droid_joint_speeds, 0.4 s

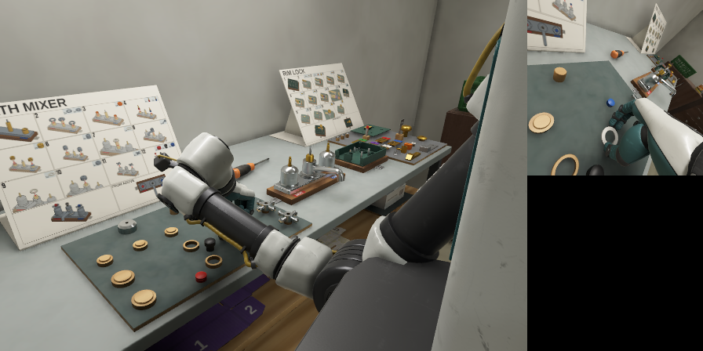R joints 23 -4 86 -40 -96 70, 493 -307 24, 0 1 -100, 22 -97 0, 30, tips 15 24 124, 24 69 126, 6 70 125, -10 40 66, -21 39 59. Torso joints 352. Base. Camera 79 219 434, 48 -78 -39, -85 -53 2

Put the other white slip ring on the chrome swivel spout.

[0.00, 0.00, 0.00, 0.00, 0.00, 0.00, 0.80, 0.000, 0.013, -0.001, 0.002, -0.017, 0.000, 0.000, -0.010, 0.000, 0.000, 0.000, 0.000, 0.000, 0.000, 0.000, 0.000, 0.000, 0.000, 0.000]
